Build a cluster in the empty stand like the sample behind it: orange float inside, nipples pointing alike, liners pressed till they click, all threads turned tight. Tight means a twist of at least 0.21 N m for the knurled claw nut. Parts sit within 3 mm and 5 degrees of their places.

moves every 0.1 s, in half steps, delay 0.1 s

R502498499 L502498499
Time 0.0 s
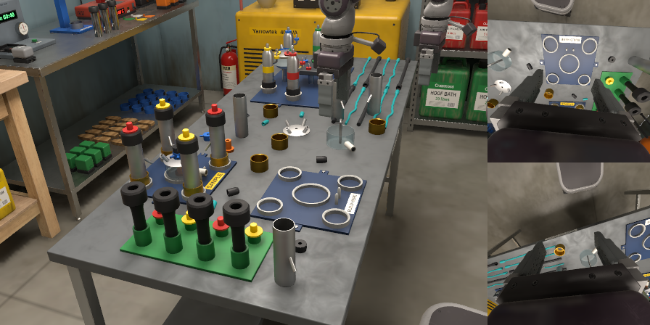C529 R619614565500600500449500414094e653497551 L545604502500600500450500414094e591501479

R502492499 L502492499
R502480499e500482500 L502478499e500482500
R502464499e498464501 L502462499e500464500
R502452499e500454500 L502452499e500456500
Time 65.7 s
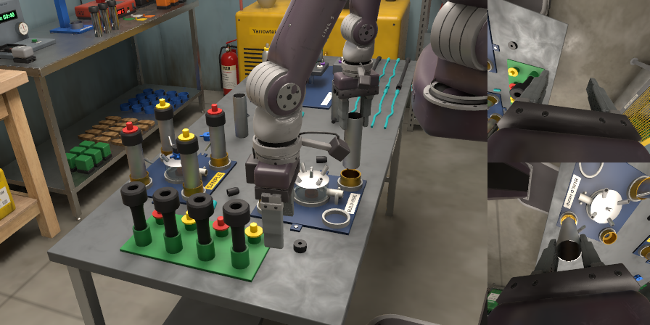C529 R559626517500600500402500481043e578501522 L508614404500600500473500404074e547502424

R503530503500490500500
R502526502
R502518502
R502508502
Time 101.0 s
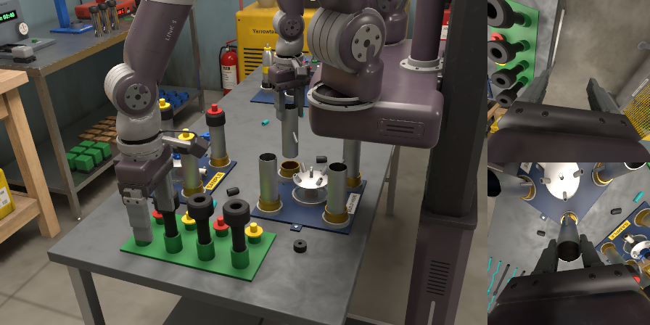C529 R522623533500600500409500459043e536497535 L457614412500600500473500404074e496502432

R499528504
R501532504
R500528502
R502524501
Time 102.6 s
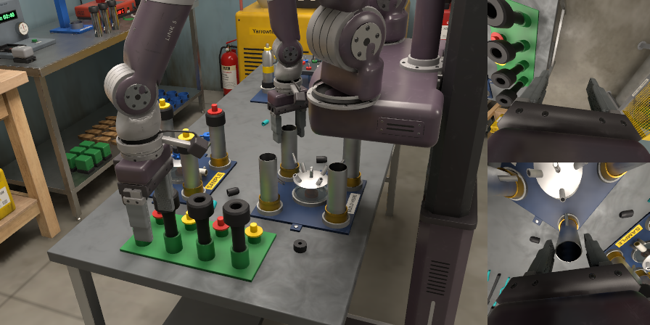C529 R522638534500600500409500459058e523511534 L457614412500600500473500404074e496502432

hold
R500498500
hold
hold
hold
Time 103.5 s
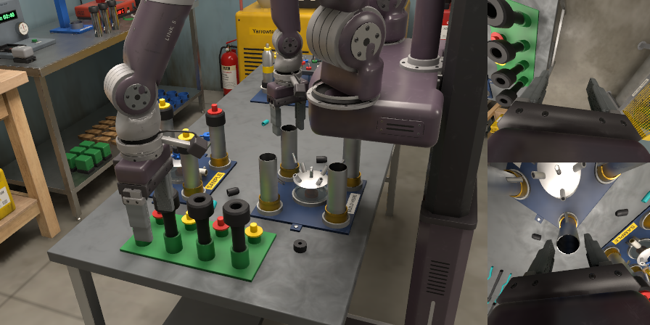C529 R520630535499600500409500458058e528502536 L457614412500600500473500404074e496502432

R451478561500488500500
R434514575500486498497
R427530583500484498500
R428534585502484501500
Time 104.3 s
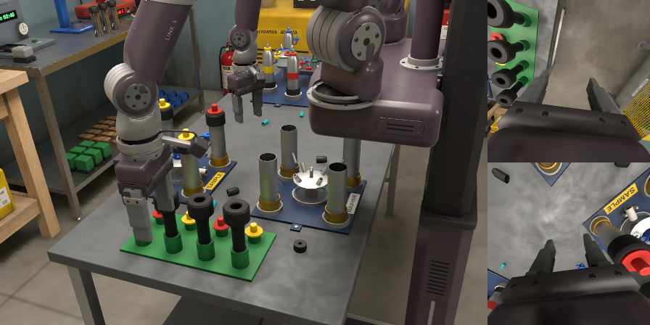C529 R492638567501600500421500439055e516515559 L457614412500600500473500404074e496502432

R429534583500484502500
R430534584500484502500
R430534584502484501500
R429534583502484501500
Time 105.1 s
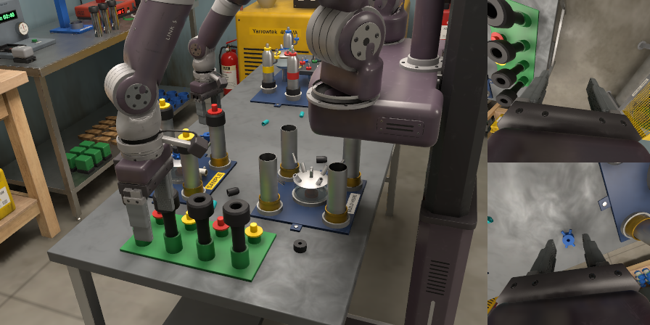C529 R463653599501600500436500423052e507547576 L457614412500600500473500404074e496502432

R490522517
Re488498509 Le498504500
hold
hold
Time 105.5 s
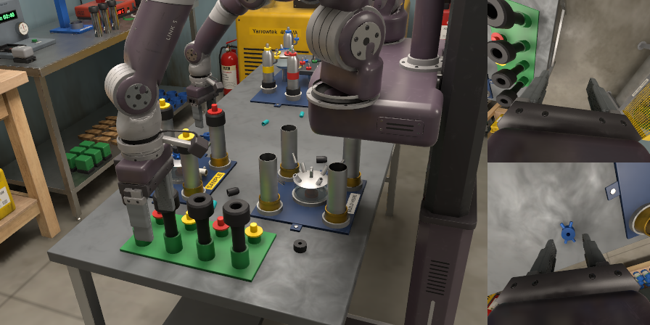C529 R461656601501600500437500422052e505549578 L457614412500600500473500404074e496502432

hold
R500520502
R502540501
R504546501500502502500
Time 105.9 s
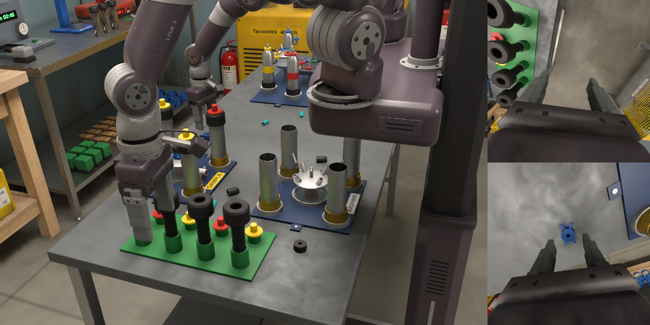C529 R461660602501600500437501422052e506554578 L457614412500600500473500404074e496502432

R502538501
R502530501
R502524501500500500475
R502514500
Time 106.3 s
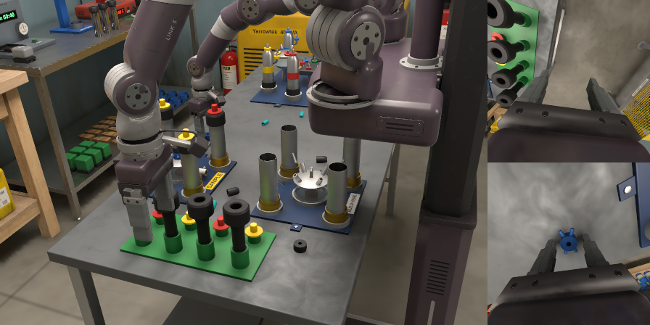C529 R461668602500600500436500423052e506562578 L457614412500600500473500404074e496502432

R502506500
hold
hold
R502502500500500502495
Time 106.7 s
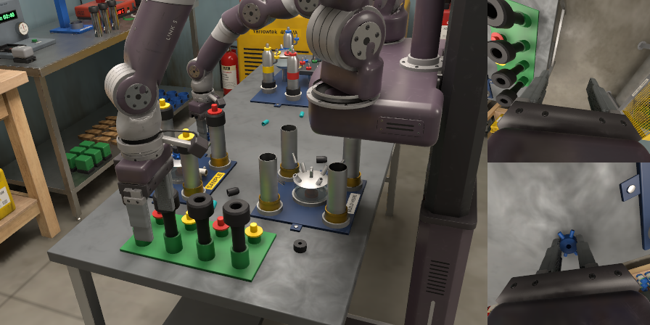C529 R461668602500600500436500423032e506563578 L457614412500600500473500404074e496502432

hold
hold
R502476500 L492500520
R506450499498498500500 L482502543
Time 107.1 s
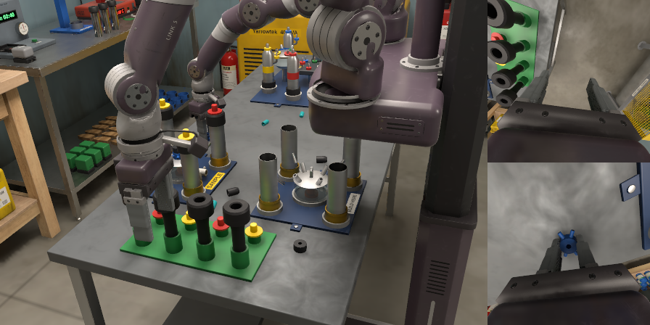C529 R461667602500600501436500423031e506561578 L456614413500600500472500404074e496503433

R512428489498492500500 L471502567
R525424474500486498500 L464504582
R534436461500474498500 L460504590
R540456453500466498500 L458504590
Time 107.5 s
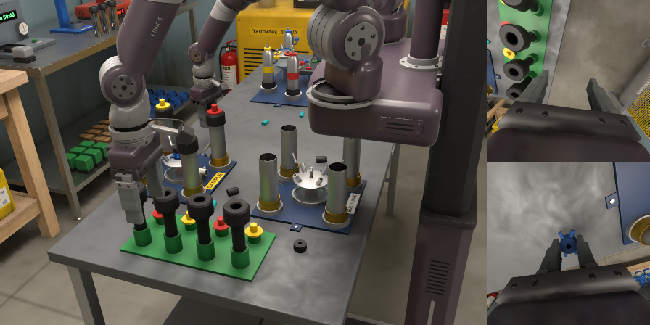C529 R465653597499600501446500416031e506541576 L448615430501600500473500404074e491504441

R543468449500462498500 L458504590
R547472446500460498500 L459506594
R548474443498460499500 L456506593
R548474441498460499500 L456504593
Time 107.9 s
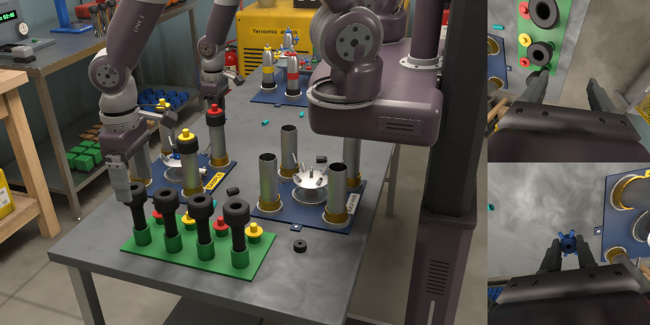C529 R474647586499600500471500404031e507528571 L439617449501600500473500404074e485507452

R546472444500460498500 L456506593
R546472444500460500500 L456506593
R546474444500460500500 L458506592
R548474443500460498500 L458504592
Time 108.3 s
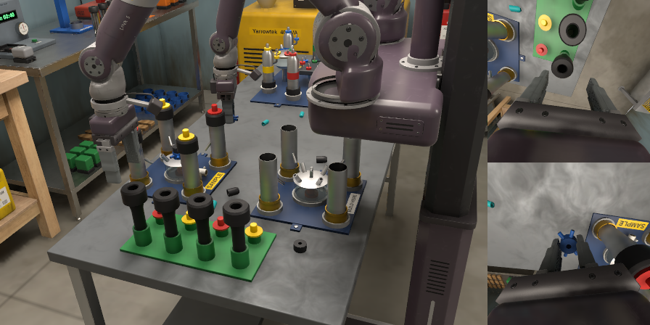C529 R483641574499600501500501400031e509518564 L429618469501600500473500404074e479513463

R548472443500460498500 L458504590
R546472444498462499500 L461506585
R546474444498462499500 L471514560
R546474444500460500500 L484522535
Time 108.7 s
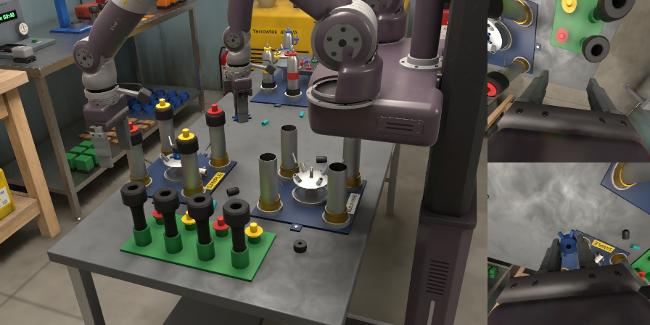C529 R493635562499600500529500404031e512510557 L421620486501600499473500404074e475522472

R548474443500460500500 L495516514
R548472443500460498500
R548474443500460498500 L502498500500500502500
R546474444500460500500
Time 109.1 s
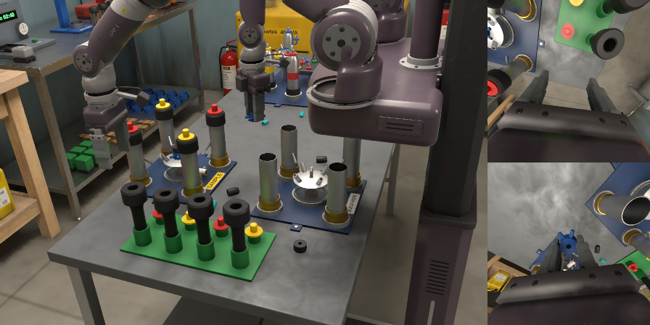C529 R502630550500600500556501417031e517503548 L420623488500600500473500404074e474524473

R547476446500462500500
R547476446500462498500
R548480443500460498500
R548482443500460500500
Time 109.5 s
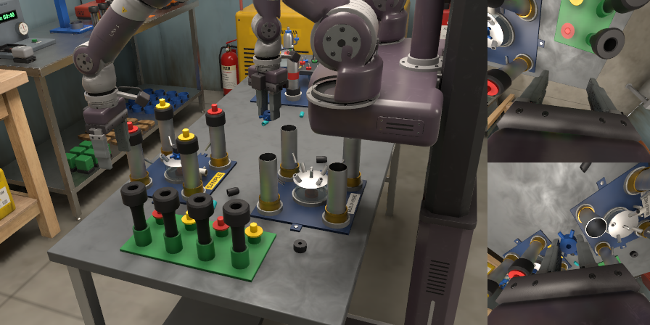C529 R511625538500600500577500436031e523497538 L420623488500600500472500404074e474524473

R549484445500460500500
R548488450500464500500
R536502463500472500500e526502469 Le498500500
R524514478500482500500
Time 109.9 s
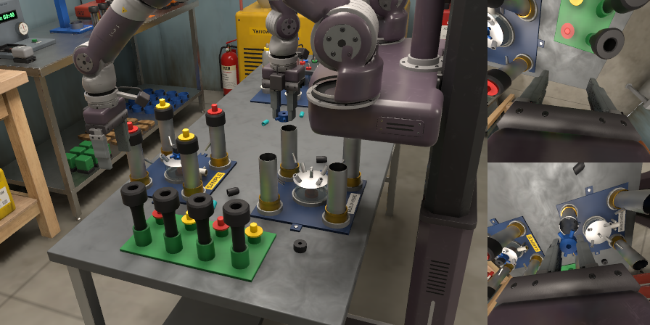C529 R519622527499600500591501458031e531495530 L420623488500600500472500404074e474524473

R512514491
hold
hold
hold
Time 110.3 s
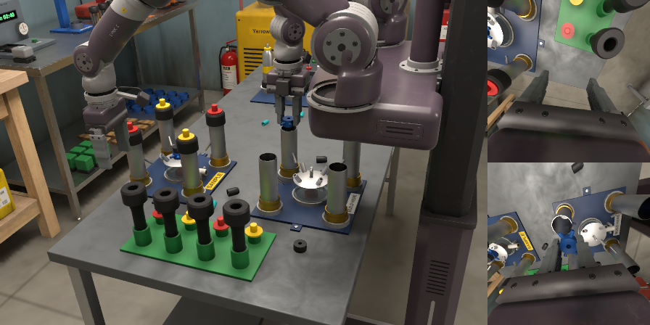C529 R521624526500600500592500461031e530497528 L420623488500600500472500404074e474524473

B499501500
B492505501
B480513502
B468521502
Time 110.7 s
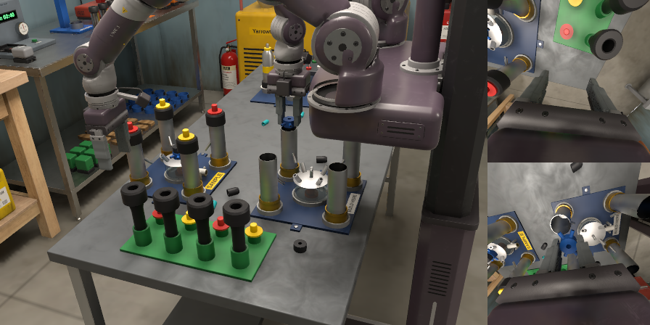C529 R522624524500600499592500461031e533497525 L422623485500600499473499404074e476523469

R510496489 B461525502
B463523503
B473517502
B488508501
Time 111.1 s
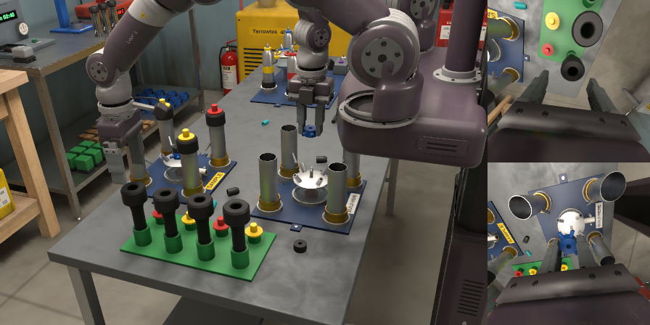C529 R535623506499600501592501462031e544497510 L434622466499600501473501404074e486524454

hold
hold
hold
hold
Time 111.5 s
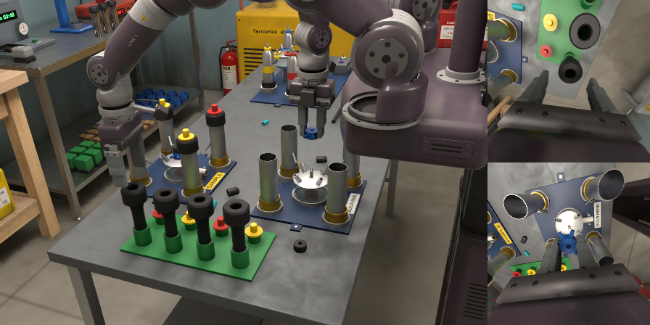C529 R532624508500600499592500461031e543497510 L432623469500600499473500404074e486524454

hold
hold
hold
hold
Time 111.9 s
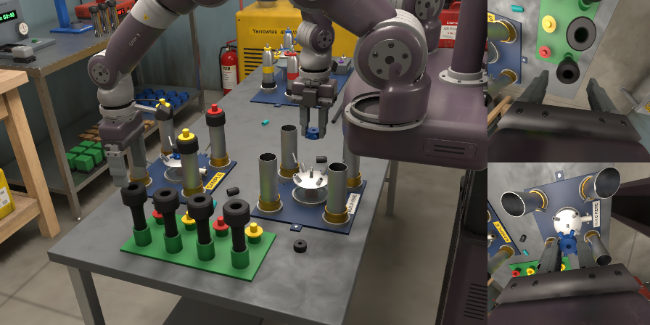C529 R534624507499600500592500462031e543497510 L433622467500600500473500404074e487524454

hold
R504524499
R505546497
R503552497
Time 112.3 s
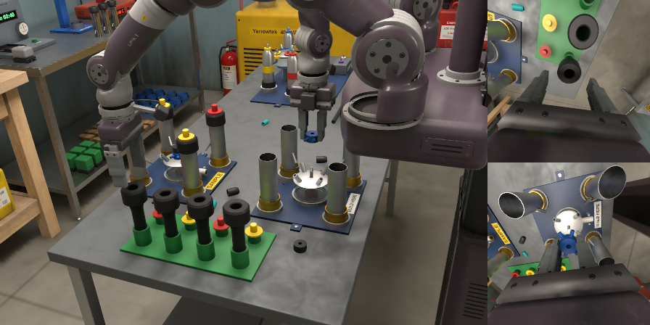C529 R533629507500600500592500461031e542502509 L433623468500600500473500404074e487524454

R502542500
R502524502e506526501 Le498500500
hold
hold
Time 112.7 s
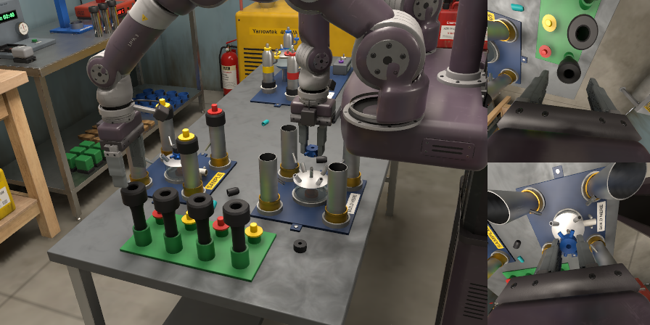C529 R533636507500600500592500461031e543508509 L433623468500600500473500404074e486524454

R504498499
hold
hold
R502502502
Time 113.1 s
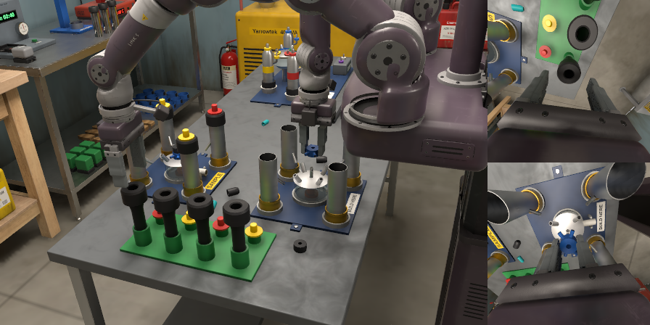C529 R534635507500600500592500462031e543508509 L433623468500600500473500404074e486523454

R500518500500496500500
R495534497500494500500
R498536498500494500500
R500530498
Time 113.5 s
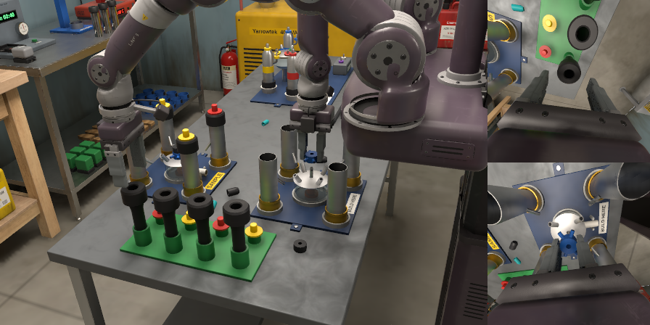C529 R533641506500600500594500465031e540514508 L433623468500600500473500404074e487523454

R502524500
R502520500
R502510502
hold
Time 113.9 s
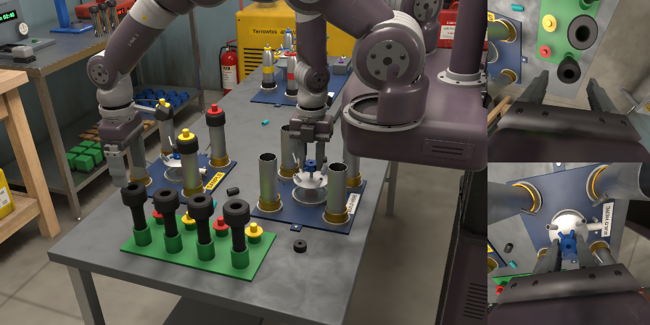C529 R533646506500600500594500465031e539518508 L433623468500600500473500404074e487523454

hold
hold
R502512500 L502518502
R502524500 L500536502
R502526500 L500540502
